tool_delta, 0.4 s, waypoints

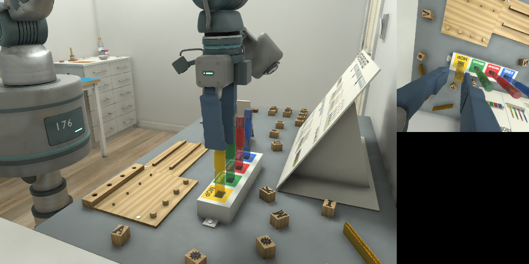R 42 188 485, 3 100 0, 43 -1 90, 30. Base. Camera 336, -1 34 94, 100 2 0

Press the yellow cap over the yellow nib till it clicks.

R525497463500500500500 B501499501
